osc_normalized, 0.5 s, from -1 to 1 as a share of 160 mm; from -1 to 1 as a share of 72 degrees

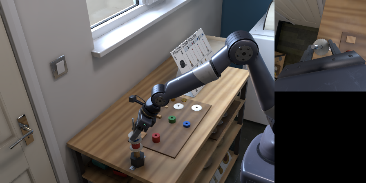R 585 281 175, 48 24 -84, 46 -89 0, 56. Base. Camera -26 1044 984, 51 -68 -53, -83 -55 -9

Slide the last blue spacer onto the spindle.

[-0.018, -0.011, 0.004, 0.000, 0.000, 0.000, -0.30, 0.000, 0.000, 0.000]
